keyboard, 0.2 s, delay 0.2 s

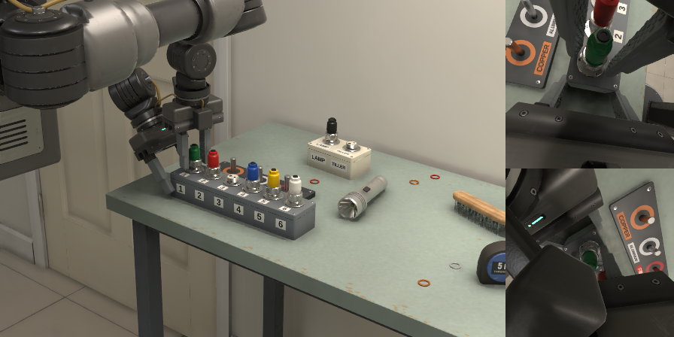R -110 651 1520, 1 100 0, 81 -1 58, 36. L -137 703 1532, 49 79 -37, -61 0 -79, 70. Base. Camera 723, 0 40 92, 100 -1 0

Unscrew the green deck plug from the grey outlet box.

R> e25 L> x10
